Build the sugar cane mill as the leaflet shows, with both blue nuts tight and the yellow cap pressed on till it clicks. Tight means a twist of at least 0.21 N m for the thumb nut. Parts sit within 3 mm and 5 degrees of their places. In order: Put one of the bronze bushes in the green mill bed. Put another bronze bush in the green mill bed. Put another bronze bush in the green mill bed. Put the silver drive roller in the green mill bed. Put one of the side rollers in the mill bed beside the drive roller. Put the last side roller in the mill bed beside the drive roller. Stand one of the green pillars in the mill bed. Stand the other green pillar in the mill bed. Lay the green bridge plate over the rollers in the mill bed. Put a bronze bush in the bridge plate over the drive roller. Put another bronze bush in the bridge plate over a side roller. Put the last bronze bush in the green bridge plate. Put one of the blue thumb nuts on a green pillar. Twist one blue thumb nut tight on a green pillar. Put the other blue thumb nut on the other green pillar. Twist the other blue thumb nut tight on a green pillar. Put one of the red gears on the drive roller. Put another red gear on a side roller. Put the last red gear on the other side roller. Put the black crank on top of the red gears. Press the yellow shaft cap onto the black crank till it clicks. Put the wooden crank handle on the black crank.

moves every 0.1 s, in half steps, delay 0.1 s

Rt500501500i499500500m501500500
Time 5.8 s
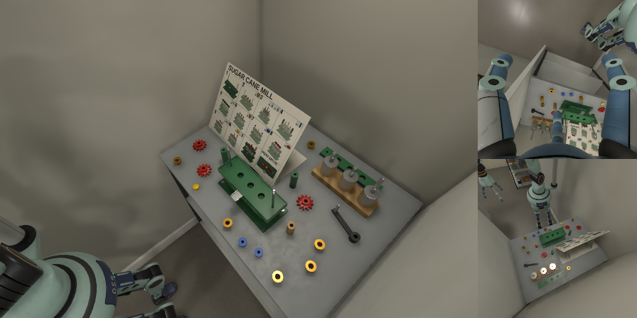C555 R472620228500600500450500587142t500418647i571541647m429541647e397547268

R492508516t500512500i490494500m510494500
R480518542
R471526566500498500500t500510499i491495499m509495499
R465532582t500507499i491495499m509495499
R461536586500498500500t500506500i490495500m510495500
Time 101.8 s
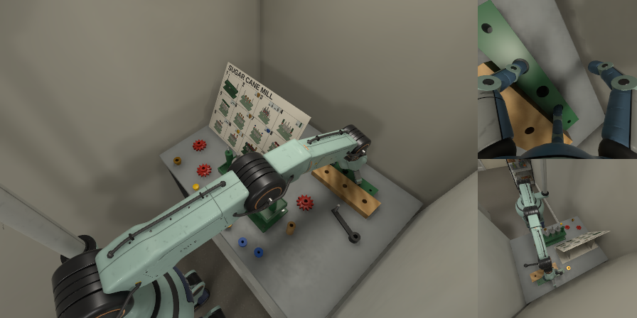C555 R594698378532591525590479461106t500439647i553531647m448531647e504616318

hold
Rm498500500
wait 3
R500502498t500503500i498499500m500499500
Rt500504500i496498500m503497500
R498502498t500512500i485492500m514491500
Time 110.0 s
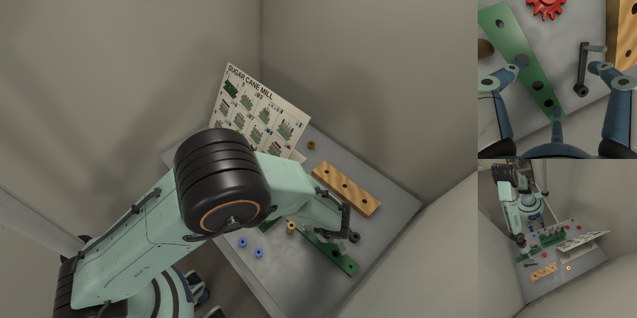C555 R559692316521595521598480491109t500438647i552530647m444532646e493565290

R500476498476440506500t500507500i490494500m511494500
R496480494478444508500t500504500i496498500m511494500
R494492492480446508500t500504500i496498500m505498500
R494506492482446510500t500505500m504498500
R496518494486452510500t500504500
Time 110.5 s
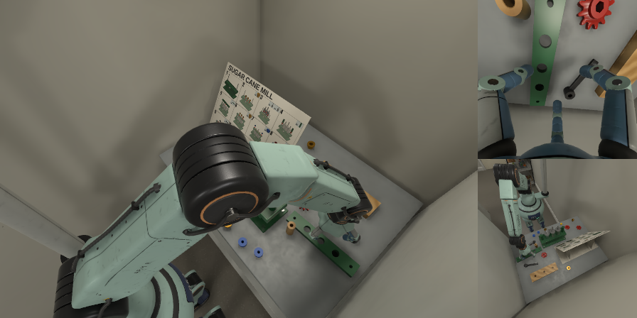C555 R558686315508599507588490547080t500450647i541524647m459524647e493566292

R498526496490464508500i496498500m504497500
R500522498494478506500t500508499i488493498m512493498
R500510500t500504499i495497499m505497499
R500502502498498500500t500499500i503502500m497502500
Rt500497501
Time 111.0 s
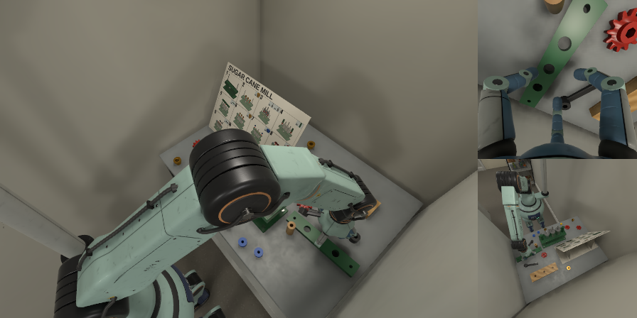C555 R558691314500600500571500570061t500459646i532519646m468519645e496571294

R500500500
hold
R496514496502502500500
R488534490502506500500i501500500
R488546488502506500500
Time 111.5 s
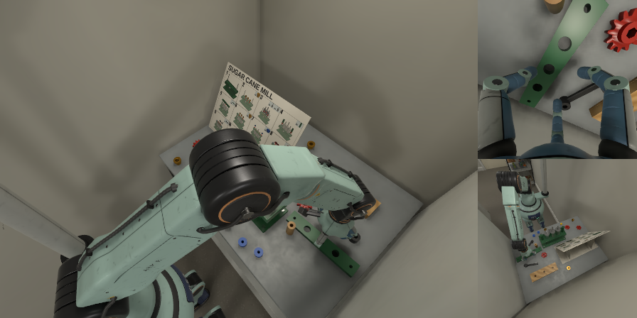C555 R558692313500600500571500570072t500456647i538522646m462522646e496571294

R496546494
R498534498
R500516500
hold
Rt500502499i499500500m501499500
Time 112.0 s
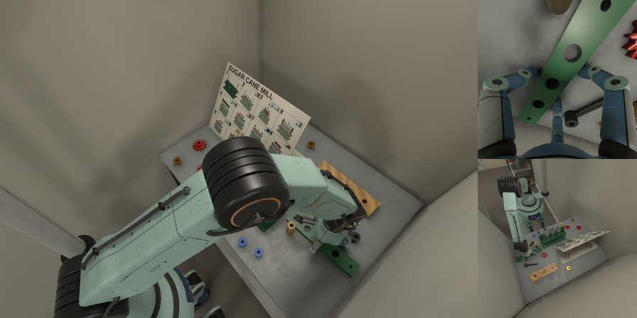C555 R556702312500600501573500568073t500455647i538522646m462522646e499576295

Rt500512499i490494500m510494500
Rt500512500
Rt500510500i490494500m510494500
R500500500t500506498i494496498m506496498
Rt500515494i484488493m516489493
